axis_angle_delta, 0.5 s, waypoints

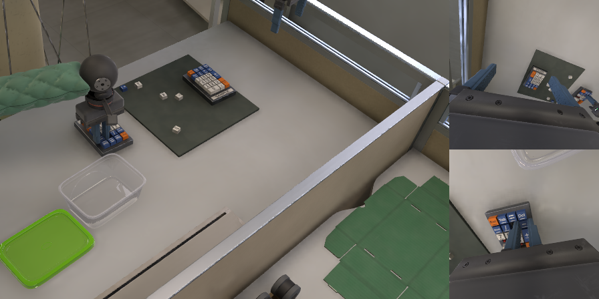R 622 -238 44, 0 0 -100, -20 -98 0, 15. L 821 257 285, 0 0 -100, 0 -100 0, 110. Camera 1389 -927 1088, -35 60 -72, 78 61 13

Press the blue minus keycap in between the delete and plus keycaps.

right position: -0.1 0.0 0.1; rotation: 0.12 0.99 0.07 0.4; gripper: 3.0
left position: -0.1 0.1 0.1; rotation: 0.03 -0.95 0.31 0.1
